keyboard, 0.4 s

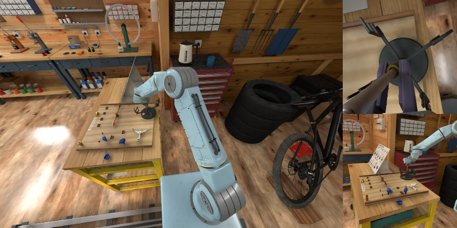R -180 562 638, -5 81 59, 100 -1 10, 14. Base. Camera 709, 0 74 67, 100 0 0

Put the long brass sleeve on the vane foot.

> r1 x14
